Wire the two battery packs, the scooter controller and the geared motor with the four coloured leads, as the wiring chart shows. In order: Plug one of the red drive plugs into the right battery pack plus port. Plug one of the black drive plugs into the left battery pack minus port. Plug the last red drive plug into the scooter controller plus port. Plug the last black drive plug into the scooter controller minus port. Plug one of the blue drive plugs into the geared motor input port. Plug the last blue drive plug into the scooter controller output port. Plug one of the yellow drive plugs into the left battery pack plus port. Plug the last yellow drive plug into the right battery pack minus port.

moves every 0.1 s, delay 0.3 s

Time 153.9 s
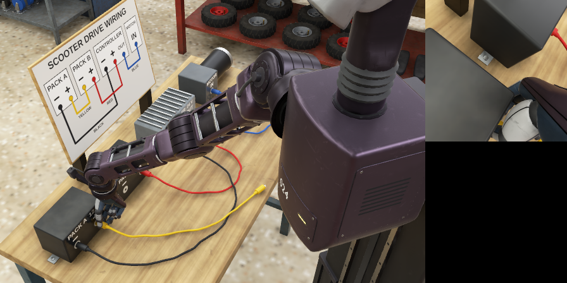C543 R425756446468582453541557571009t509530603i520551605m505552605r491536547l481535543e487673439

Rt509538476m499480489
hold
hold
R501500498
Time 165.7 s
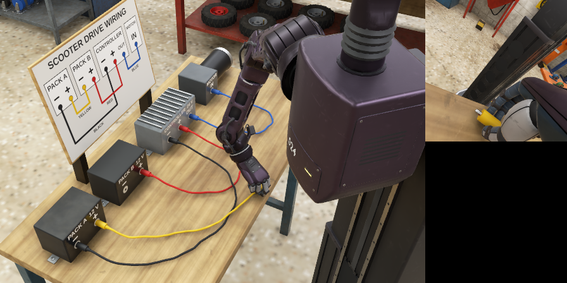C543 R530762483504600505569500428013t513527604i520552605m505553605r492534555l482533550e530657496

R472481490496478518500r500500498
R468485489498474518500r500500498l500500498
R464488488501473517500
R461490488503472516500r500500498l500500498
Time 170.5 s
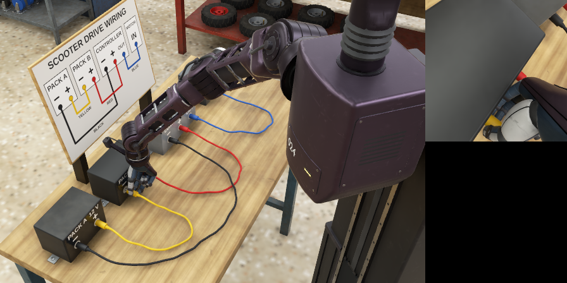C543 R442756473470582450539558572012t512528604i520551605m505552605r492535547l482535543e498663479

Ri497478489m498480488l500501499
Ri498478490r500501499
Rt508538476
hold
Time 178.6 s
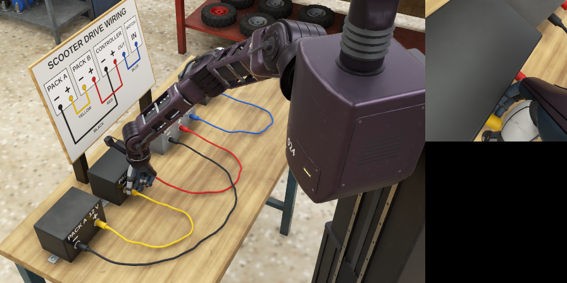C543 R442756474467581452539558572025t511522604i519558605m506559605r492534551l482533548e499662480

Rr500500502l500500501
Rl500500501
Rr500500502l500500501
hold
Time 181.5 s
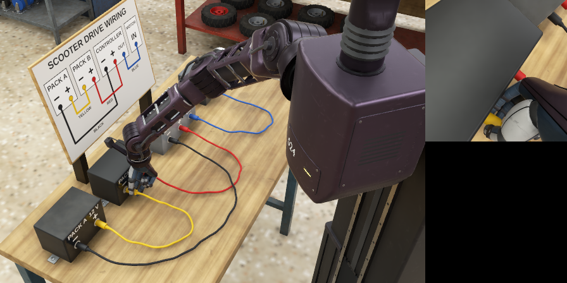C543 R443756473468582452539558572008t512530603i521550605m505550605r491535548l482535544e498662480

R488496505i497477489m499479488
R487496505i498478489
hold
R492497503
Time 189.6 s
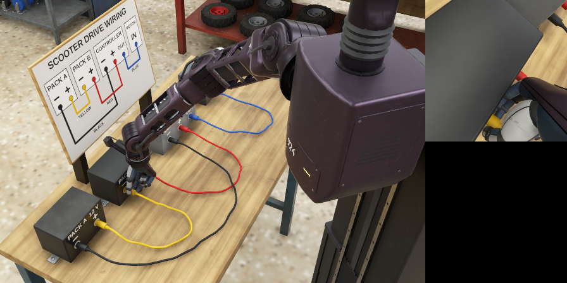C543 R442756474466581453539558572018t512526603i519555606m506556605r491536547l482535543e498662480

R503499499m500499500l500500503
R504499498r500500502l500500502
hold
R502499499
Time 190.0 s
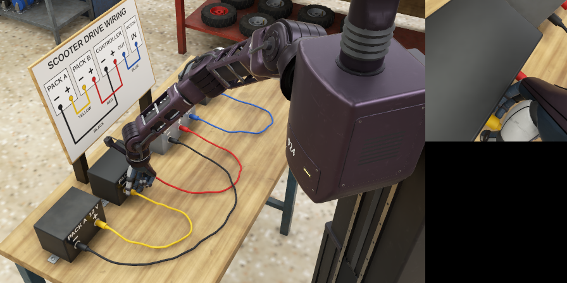C543 R442756474467581453539558572024t512521604i519558606m505558605r491534552l482533547e498662480

R501499499r500500502l500500501
hold
hold
R505487498t500499500i501501499m500501500
R510475496501501501500l501500500
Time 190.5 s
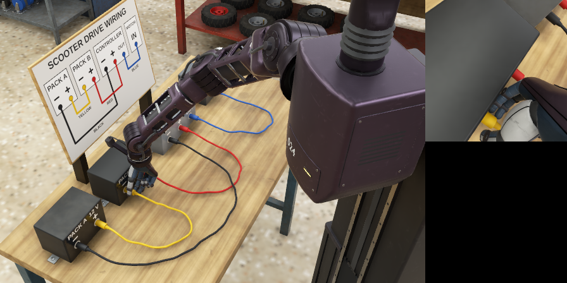C543 R443756473467581453539558572024t513521604i519558606m505557605r492534554l482533549e499662481

R517462492502504502500m500501500
R523455486503507502500
R528454479504510504500
R530459475504512505500
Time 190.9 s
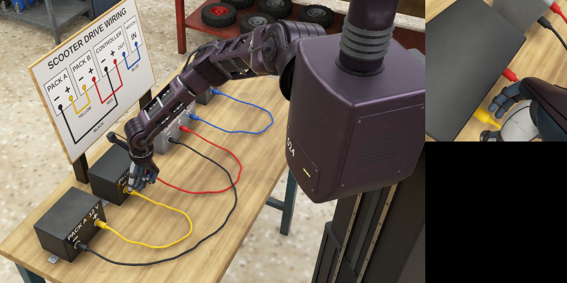C543 R445749472465582454539557572025t513521605i520558605m505558605r492534555l482533550e501658485

R527471477503511504500
R521482482502507503500
R512492489
R504497495500501500500
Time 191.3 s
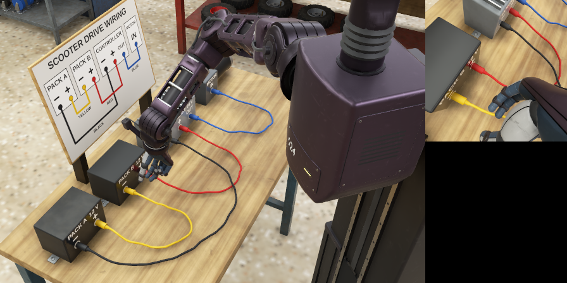C543 R456732465455582464546556569026t512520605i520559605m505558605r492534555l482533550e505645496

hold
R500500499
hold
hold
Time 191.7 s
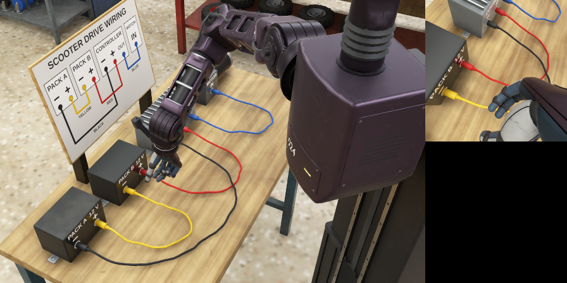C543 R460729462452581467548556568026t512520605i520559605m505558605r492534555l482533550e507642498

hold
R501501499
hold
hold
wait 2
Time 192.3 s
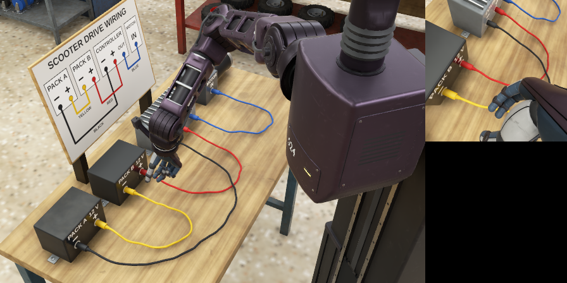C543 R460729462452581467548556567026t512520605i520559605m505558605r492534555l482533550e507642498

hold
hold
hold
hold
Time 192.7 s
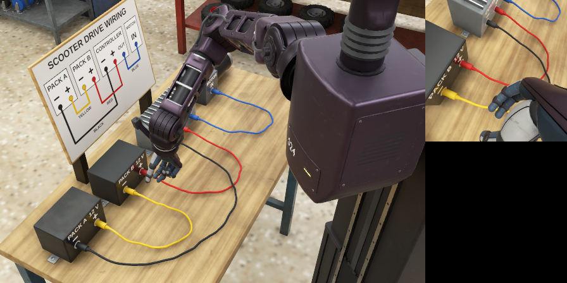C543 R460729462452581467548556567026t512520605i520559605m505558605r492534555l482533550e507642498

hold
hold
hold
hold
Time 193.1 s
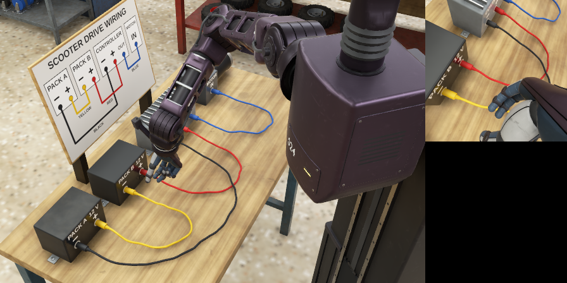C543 R460729462452581467548556567026t512520605i520559605m505558605r492534555l482533550e507642498

done
